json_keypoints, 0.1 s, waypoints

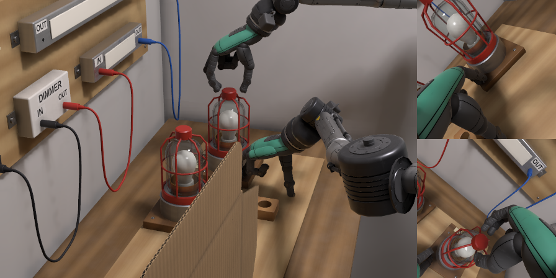R 613 -320 216, 0 -1 -100, 99 10 0, 41, tips 15 19 124, 23 75 125, 6 75 125, -10 40 66, -21 39 60. L 511 -250 36, 8 -2 -100, -96 27 -8, 96, tips 15 12 123, 23 -106 124, 6 -106 125, -10 -41 67, -21 -39 60. Base. Camera 247 929 736, 28 -85 -45, -95 -31 -1
{"right": {"points": [613.4, -319.3, 335.7, 582.8, -323.2, 215.8, 643.0, -317.2, 215.5], "thumb": [15.4, 19.1, 124.3], "index": [23.4, 74.7, 125.0], "middle": [6.5, 74.7, 125.1], "ring": [-10.0, 39.8, 66.1], "little": [-21.2, 39.3, 59.5]}, "left": {"points": [502.1, -248.1, 155.5, 455.8, -234.5, 31.2, 567.1, -265.8, 40.5], "thumb": [15.1, 12.3, 123.0], "index": [23.2, -105.6, 124.3], "middle": [6.1, -106.0, 125.3], "ring": [-10.4, -40.6, 66.6], "little": [-21.1, -38.6, 60.4]}, "base": [0.0, 0.0, 0.000]}

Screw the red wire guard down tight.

{"right": {"points": [615.7, -321.3, 331.7, 591.9, -340.8, 211.7, 639.0, -302.2, 211.6], "thumb": [14.8, 18.3, 124.3], "index": [24.4, 73.9, 125.0], "middle": [6.4, 73.8, 125.1], "ring": [-10.1, 40.0, 66.1], "little": [-21.7, 40.2, 58.7]}, "left": {"points": [504.9, -247.1, 148.6, 457.9, -233.8, 26.2, 562.5, -262.8, 31.2], "thumb": [15.1, 12.0, 123.1], "index": [22.6, -105.7, 124.2], "middle": [5.8, -97.6, 127.0], "ring": [-10.4, -39.7, 66.6], "little": [-20.6, -38.4, 60.9]}, "base": [-0.2, 0.1, 0.000]}
